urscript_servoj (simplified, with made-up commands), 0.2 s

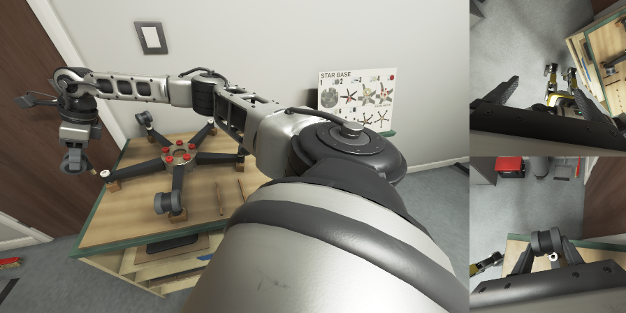R joints 87 32 -81 66 -82 69 -27, 614 -130 157, 25 43 -87, 86 -51 0, 51. L joints 169 40 -124 90 -34 115 -136, 295 234 484, 0 0 -100, 0 -100 0, 110. Torso joints 369. Base. Head -60 42. Camera 82 -72 449, 37 -64 -67, -87 -50 0
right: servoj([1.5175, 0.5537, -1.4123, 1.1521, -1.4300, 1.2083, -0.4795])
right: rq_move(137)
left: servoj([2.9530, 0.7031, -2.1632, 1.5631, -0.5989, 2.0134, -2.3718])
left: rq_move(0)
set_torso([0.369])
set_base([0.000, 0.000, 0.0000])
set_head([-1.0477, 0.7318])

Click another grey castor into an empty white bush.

right: servoj([1.5117, 0.5970, -1.4059, 1.1985, -1.4261, 1.2049, -0.4872])
right: rq_move(160)
set_base([0.000, 0.000, 0.0001])
set_head([-1.0460, 0.7320])
